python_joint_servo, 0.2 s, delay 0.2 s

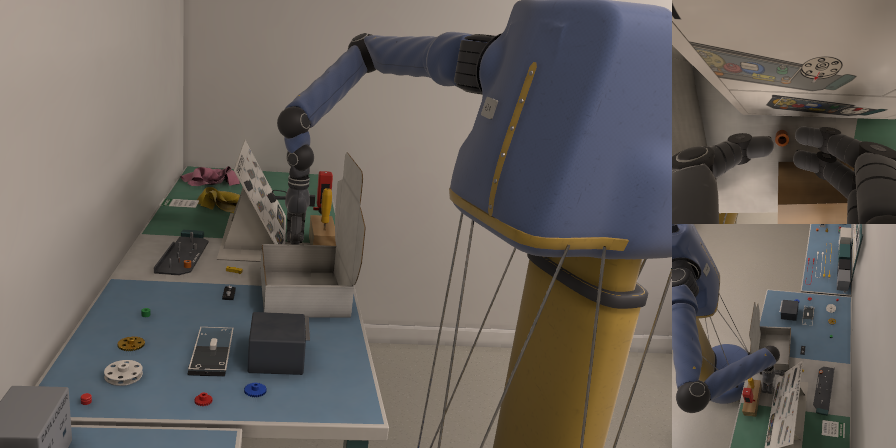R joints 92 81 -123 126 -67 -19 -126, 445 -523 38, -1 -4 -100, -22 -97 4, 23, tips 0 -23 159, 15 22 160, -15 22 160. Torso joints 853. Camera 838 1090 666, -29 -90 -32, -96 28 8
arm.servo_j([1.612, 1.422, -2.143, 2.194, -1.163, -0.326, -2.200])
arm.gripper.move(0.023)
arm.move_thumb(0.000, -0.023, 0.159)
arm.move_index(0.015, 0.022, 0.160)
arm.move_middle(-0.015, 0.022, 0.160)
torso.move(0.853)

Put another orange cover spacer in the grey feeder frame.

arm.servo_j([1.583, 1.409, -2.152, 2.190, -1.130, -0.348, -2.199])
arm.gripper.move(0.024)
arm.move_thumb(0.000, -0.024, 0.159)
